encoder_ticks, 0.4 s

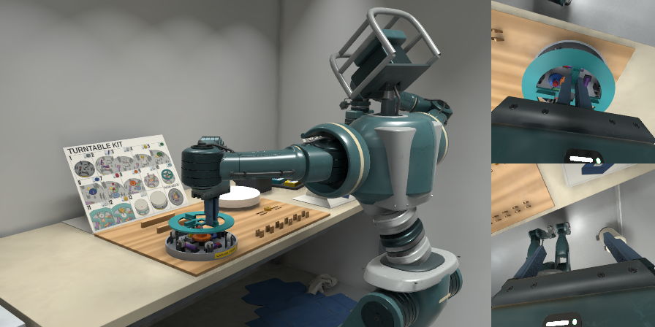R joints 123 73 -91 126 -63 108 -123, 307 -293 263, -1 0 -100, 0 -100 0, 110. L joints 97 73 -98 120 -89 88 54, 377 317 103, 0 0 -100, -12 99 0, 9. Torso joints 385. Base. Camera -626 1130 531, 71 -67 -20, -68 -73 1
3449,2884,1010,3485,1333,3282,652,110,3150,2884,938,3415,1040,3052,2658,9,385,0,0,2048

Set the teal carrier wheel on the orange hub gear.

3449,2884,1010,3485,1333,3282,652,110,3132,2882,930,3411,1022,3033,2657,0,385,0,0,2048
